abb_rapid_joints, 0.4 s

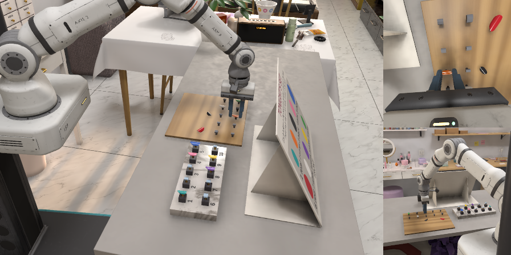R joints -19 59 75 0 45 -64, 680 213 31, 0 1 -100, -99 12 0, 25. Torso joints 543. Base. Camera 606 -848 699, -6 82 -57, 100 9 1
MoveAbsJ [-18.9,59.2,75.0,0.3,45.5,-64.3], vmax, fine, tool0;
g_MoveTo 24.6;
Set_torso [542.6];
Set_base [0.0,0.0,0.0];

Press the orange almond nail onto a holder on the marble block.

MoveAbsJ [-18.8,57.9,75.6,0.3,46.2,-64.4], vmax, fine, tool0;
g_MoveTo 14.7;
Set_base [-0.1,0.0,0.0];
